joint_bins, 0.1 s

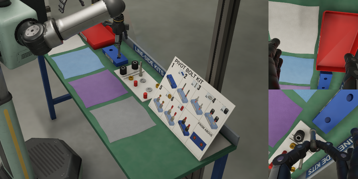R joints 110 27 -116 89 -74 18 116, 584 -170 165, 0 0 -100, 83 56 0, 7, tips 0 -13 145, 23 81 144, 0 12 146, -23 81 144. L joints 121 36 -127 84 -76 27 -58, 597 302 221, -1 0 -100, 98 -20 -1, 126, tips 0 76 145, 23 -74 147, 0 -74 147, -23 -74 147. Torso joints 742. Base. Camera -494 -1448 1224, 52 56 -64, 73 -68 0

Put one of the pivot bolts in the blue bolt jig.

129 119 125 122 132 132 131 0 128 128 128 128 128 128 128 128 128 128 128 128 128 128 128 128 128 128 128 255 128 128 128 128 128 128 128 128 128 128 128 128 128 128 128 128
